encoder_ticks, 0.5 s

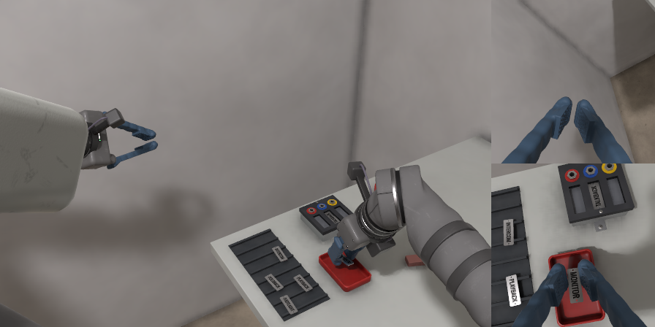R joints 65 28 -70 85 -133 78 -25, 647 -46 41, 28 40 -87, 82 -58 0, 14. L joints 112 75 -129 117 31 -35 -152, 635 371 176, 87 -15 -48, -49 -45 -75, 5. Camera -6 -247 718, 70 43 -58, 49 -87 -5
2788,2369,1248,3014,536,2931,1761,14,3322,2897,577,3374,2399,1654,323,5

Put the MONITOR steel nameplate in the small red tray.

2772,2370,1245,3000,552,2911,1724,12,3323,2898,577,3375,2399,1654,323,7
